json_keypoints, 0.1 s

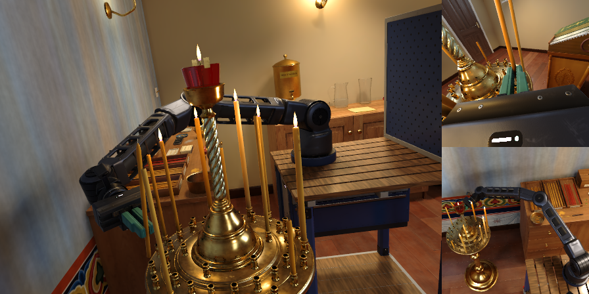R 694 735 191, -63 75 -17, 77 64 0, 7. Camera 508 1255 478, 3 -96 -27, -99 0 -14
{"arm": {"points": [770.0, 644.7, 211.9, 683.6, 726.5, 191.4, 704.2, 743.9, 191.4]}}

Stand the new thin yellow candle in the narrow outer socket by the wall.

{"arm": {"points": [768.7, 645.1, 203.9, 685.0, 729.2, 183.5, 700.3, 742.1, 183.5]}}
